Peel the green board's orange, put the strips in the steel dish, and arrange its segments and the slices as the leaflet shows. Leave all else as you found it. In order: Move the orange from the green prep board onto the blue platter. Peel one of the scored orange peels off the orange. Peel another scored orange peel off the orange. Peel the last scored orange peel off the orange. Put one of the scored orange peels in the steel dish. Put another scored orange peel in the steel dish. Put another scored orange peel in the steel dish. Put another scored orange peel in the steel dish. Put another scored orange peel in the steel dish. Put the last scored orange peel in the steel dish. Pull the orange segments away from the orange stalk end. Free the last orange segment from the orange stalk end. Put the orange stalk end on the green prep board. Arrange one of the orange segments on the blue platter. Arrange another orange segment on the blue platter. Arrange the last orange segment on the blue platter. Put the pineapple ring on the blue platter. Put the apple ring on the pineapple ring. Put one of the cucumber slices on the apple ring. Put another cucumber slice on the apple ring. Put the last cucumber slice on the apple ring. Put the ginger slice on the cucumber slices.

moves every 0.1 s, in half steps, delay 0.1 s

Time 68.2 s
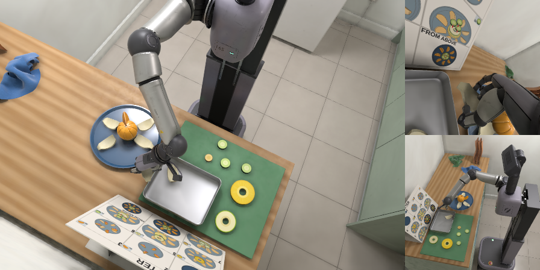C564 R478734320500600501401500483023t513515591i514563591m505536558r492535551e475654387

R575532439497488499500
R542532467
R520522485t501504499i500495499
hold
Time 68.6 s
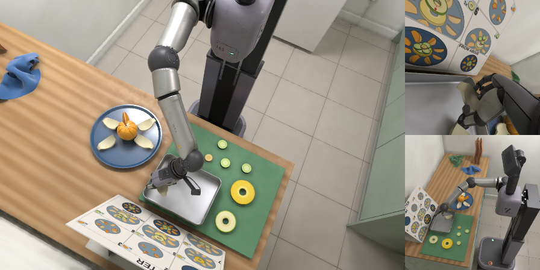C564 R489738310500600501403500477023t513515591i514563591m505536558r492535551e488662381

hold
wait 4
R498498501
hold
hold
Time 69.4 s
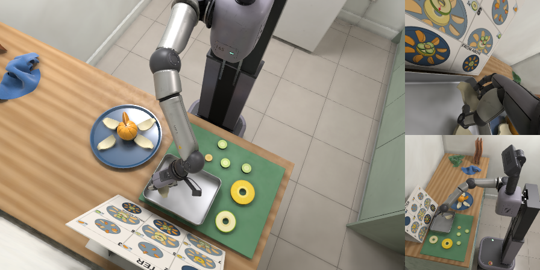C564 R489739309500600500403500477022t514515591i514563591m505536558r492535551e489663380

hold
hold
R503514501
R503532501
R503546501
